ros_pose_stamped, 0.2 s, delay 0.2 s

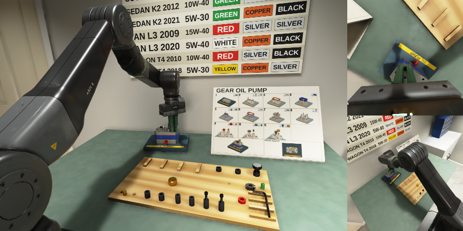R 735 -85 95, 0 0 -100, -70 71 0, 9. Base. Camera -94 -308 410, 93 25 -28, 24 -97 -5
pose: {position: {x: 0.7352, y: -0.0845, z: 0.0950}, orientation: {x: 0.377, y: -0.926, z: -0.001, w: 0.001}}
gripper: {position: 0.0087}
base: {forward: 0.0000, left: 0.0000, turn_left: 0.000}

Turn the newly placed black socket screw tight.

pose: {position: {x: 0.7354, y: -0.0840, z: 0.0951}, orientation: {x: 0.333, y: -0.943, z: -0.001, w: -0.001}}
gripper: {position: 0.0000}
base: {forward: 0.0001, left: 0.0000, turn_left: 0.000}
